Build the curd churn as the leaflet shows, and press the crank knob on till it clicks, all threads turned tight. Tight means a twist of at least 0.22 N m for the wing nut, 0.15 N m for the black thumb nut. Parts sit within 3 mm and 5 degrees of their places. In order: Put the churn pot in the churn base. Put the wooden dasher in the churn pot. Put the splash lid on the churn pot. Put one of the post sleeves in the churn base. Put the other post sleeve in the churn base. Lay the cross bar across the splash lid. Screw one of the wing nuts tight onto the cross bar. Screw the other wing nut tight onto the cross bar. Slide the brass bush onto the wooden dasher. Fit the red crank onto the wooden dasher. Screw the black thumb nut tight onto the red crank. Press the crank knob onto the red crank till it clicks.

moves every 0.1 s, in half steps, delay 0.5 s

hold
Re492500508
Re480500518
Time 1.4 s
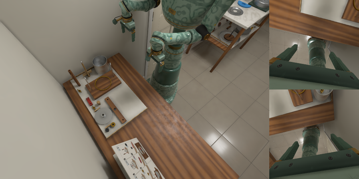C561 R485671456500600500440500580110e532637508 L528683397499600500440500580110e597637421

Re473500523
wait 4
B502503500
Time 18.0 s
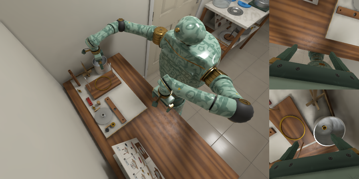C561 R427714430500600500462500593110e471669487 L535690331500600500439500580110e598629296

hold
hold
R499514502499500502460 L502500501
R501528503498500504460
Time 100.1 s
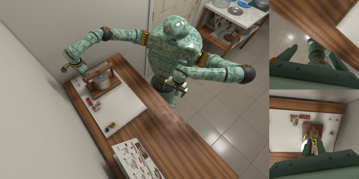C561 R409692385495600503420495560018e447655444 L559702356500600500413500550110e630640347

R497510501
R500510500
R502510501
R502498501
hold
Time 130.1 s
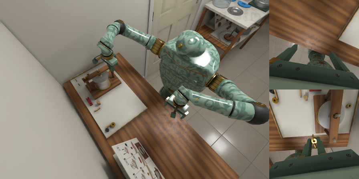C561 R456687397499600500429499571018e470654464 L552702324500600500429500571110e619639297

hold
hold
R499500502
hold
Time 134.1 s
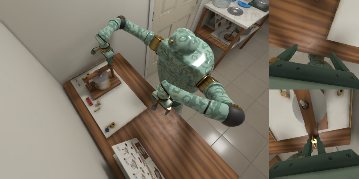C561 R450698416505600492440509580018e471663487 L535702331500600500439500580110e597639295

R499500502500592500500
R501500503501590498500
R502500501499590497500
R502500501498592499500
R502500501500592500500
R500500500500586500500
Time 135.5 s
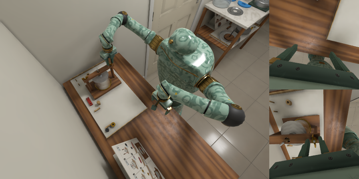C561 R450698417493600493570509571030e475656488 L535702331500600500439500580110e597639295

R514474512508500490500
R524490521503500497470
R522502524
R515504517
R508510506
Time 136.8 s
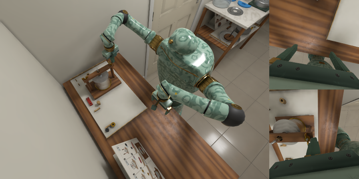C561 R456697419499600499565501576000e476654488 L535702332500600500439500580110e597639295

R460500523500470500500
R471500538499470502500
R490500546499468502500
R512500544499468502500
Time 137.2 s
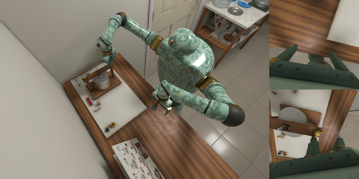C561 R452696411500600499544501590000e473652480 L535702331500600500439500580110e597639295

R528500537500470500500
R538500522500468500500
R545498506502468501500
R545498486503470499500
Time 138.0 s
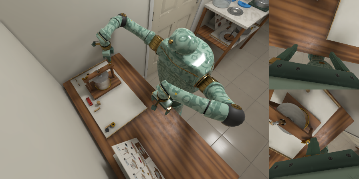C561 R450697422499600498497502600000e473660489 L535702331500600500439500580110e597639295

R467500471498468499500
R457500489500468500500
R456500508500468500500
R464500524499468502500
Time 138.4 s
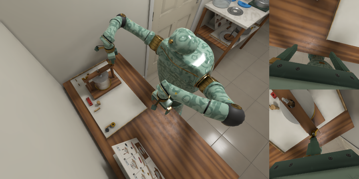C561 R456697416500600500473500596000e472659486 L535702332500600500439500580110e597639295

R475500539499470502500
R492500546499470502500
R511500546500468500500
R529498534502468501500
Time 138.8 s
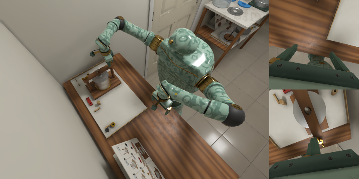C561 R449697411500600500450501587000e469659478 L535702331500600500439500580110e597639295

R541498521502468501500
R546500504500470500500
R543500485501470498500
R533500466501468498500
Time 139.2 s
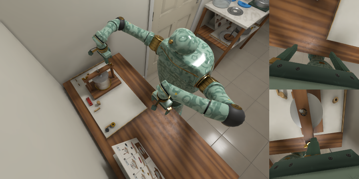C561 R445697418500600499433501574000e470663483 L535702331500600500439500580110e597639295

R520498456500468500500
R499498456500468500500
R479500461500468500500
R464500472500470500500
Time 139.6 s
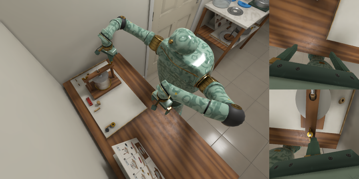C561 R453697422499600499415500553000e472665489 L535702331500600500439500580110e597639295

R457500489500470500500
R457500510500468500500
R463500528499468502500
R479500541499470502500
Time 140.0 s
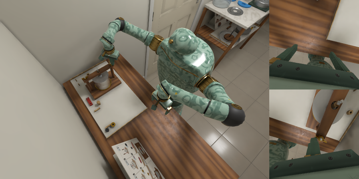C561 R455697413500600499405500531000e469664482 L535702332500600500439500580110e597639295

R496500546499470502500
R515500543499468502500e517502542
R530500536500468500500e518500540
R543498518501470498500e510506524
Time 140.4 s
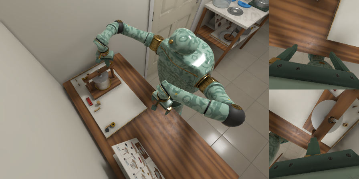C561 R448697411500600500400500510000e467665477 L535702331500600500439500580110e597639295

R546498499503470499500e505496509
R543498481502468501500e500486494
R533498466500468500500
R514500456501468498500
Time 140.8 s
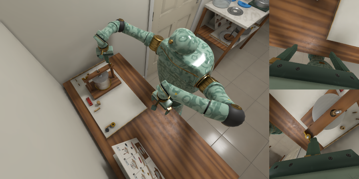C561 R446698420499600499401499485000e469668485 L535702331500600500439500580110e597639295

R496500453501468498500
R477500462498470499500
R462500476497470501500
R455500494499468502500
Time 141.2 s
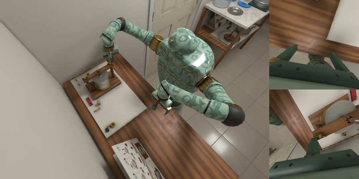C561 R455697421499600499408499462000e470667487 L535702331500600500439500580110e597639295

R456500512499468502500e500502500
R466500529500470500500e506502518
R479498539499472502500e508506527
R490488524499482502500e508492516
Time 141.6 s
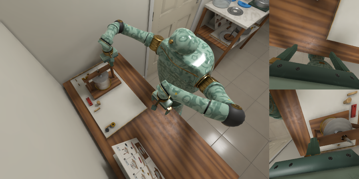C561 R453697411500600499421500438000e467666479 L535702331500600500439500580110e597639295

R500478504
R518482499
R532492502500500500528
R531498504
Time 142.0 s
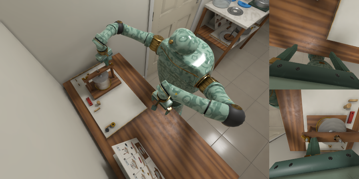C561 R445698415500600499438500421000e466668478 L535702331500600500439500580110e597639295

R523502503
R513502499
hold
hold
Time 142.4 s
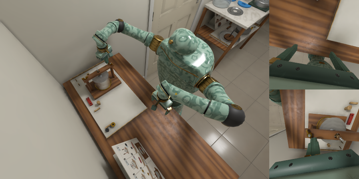C561 R445695416500600499442499418000e468666481 L535702331500600500439500580110e597640295

hold
hold
hold
hold
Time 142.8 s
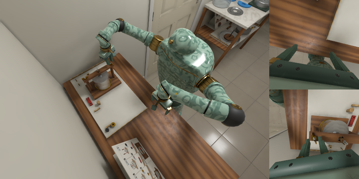C561 R450695417500600499443499418028e469665483 L535702331500600500439500580110e597640295

R502502501
R502508501
R502514501
R502518501
R500518500
R500512500
R502506501
hold
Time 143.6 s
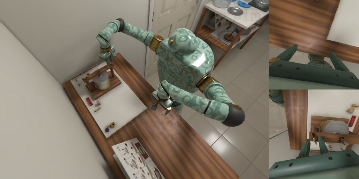C561 R451696417500600499443499418028e469666483 L535702331500600500439500580110e597640295

hold
hold
R500498500501544498500
R500498500501588498500
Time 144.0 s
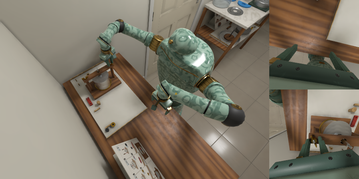C561 R451699416500600499443499418028e468668483 L535702331500600500439500580110e597640295

R502500501500602500500
R502500501500600500500
R502498501500602500500
R500498500500602500500
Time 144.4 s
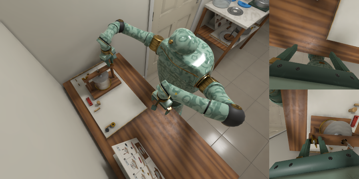C561 R451700417500600499439499421028e468668483 L535702331500600500439500580110e597640295

R502498501501600498500
R502498501501598498500
R502498501500578500500
R502498501500556500500
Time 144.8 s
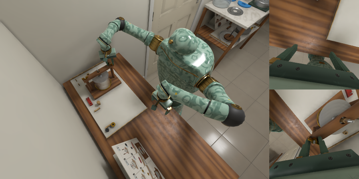C561 R451700417500600499401500486028e470664484 L535702331500600500439500580110e597640295

R502500501500546500500
R502500501500544500500
R502498501500544500500
R502498501500544500500
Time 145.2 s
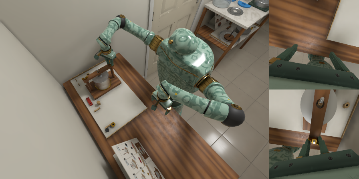C561 R451700417501600499418501557028e471660485 L535702331500600500439500580110e597640295

R502498501500546500500
R502498501501546498500
R502498501501544498500
R502498501500544500500e500500500
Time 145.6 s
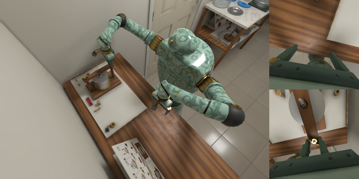C561 R451700417500600499444501583028e472658485 L535702331500600500439500580110e597640295

R502498501500544500500
R502500501500544500500e500500500
R500500500502546501500e498502499
R500500500500546500500
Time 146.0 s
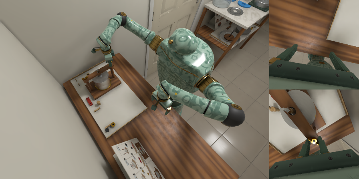C561 R451700417501600499476501597028e473655485 L535702331500600500439500580110e597640295

R500500500500544500500
R502500501500542500500e502498501
R502498501500526500500
hold
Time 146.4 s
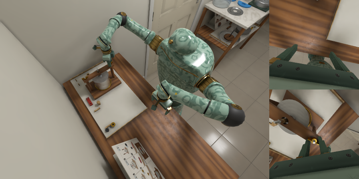C561 R451700417500600499510501599028e474655485 L535702331500600500439500580110e597639295

R502498501500498500500
L502500501
hold
hold
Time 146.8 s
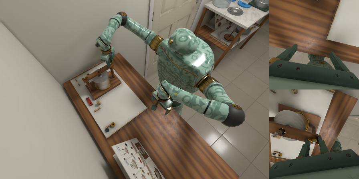C561 R451700417500600499541501591029e474654485 L535702331500600500439500580110e597639295

hold
R502498501500528500500
R502498501500550500500
R502498501500536500500
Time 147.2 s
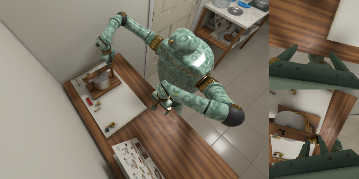C561 R451700417501600499541500591028e474655485 L535702331500600500439500580110e597640295

R500498500500514500500
hold
hold
R500498500500502500509
hold
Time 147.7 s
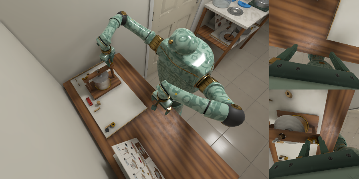C561 R451700417501600499557500582029e474653485 L535702331500600500439500580110e597640295

hold
R502500501
hold
hold
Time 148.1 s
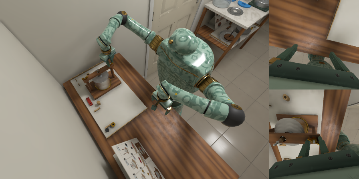C561 R451700417501600499561500579029e474653485 L535702331500600500439500580110e597640295

R502472501
R502448496500498500500e502486490
R503452467502486505500e493484465
R503476436505470509503e487476436
R503504408507458509500e482482417
R505524394505452513500e475500408
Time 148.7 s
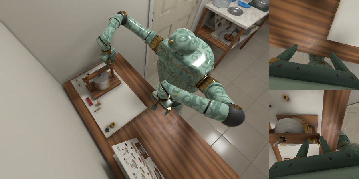C561 R451700417501600499562500578038e474653485 L535702331500600500439500580110e597640295

R507536388503450514500e477510408
R507540388503450514504e481518405
R506540390500450515500e485524410
R505542388498448516500e488532413
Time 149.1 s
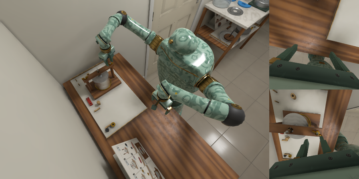C561 R451691410497600501553501585041e474648477 L535702332500600500439500580110e597640295

R505540388498448516500
R506540386496448516504
R506540386494450515500
R506540386492450514500
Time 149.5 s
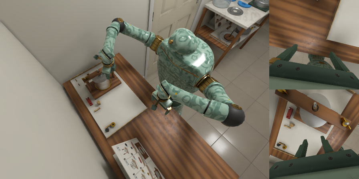C561 R452697389488599503523500597045e469650455 L535702331500600500439500580110e597640295

R507540384491448516500
R509540385489448515504
R509540394488452512500
R507540405489458511500
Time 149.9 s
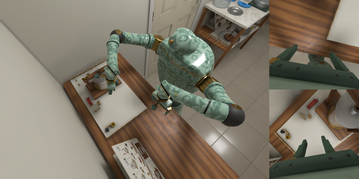C561 R453707360476597495479500598049e468657435 L535702331500600500439500580110e597639295

R506540422490466509500
R506540440492474508500
R503536462493482506500
R501532481494490504500
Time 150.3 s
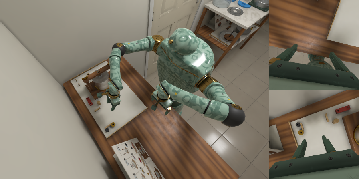C561 R455716335471594480444500583053e471669418 L535702331500600500439500580110e597639295

R499518493
hold
R502498501500498500500
hold
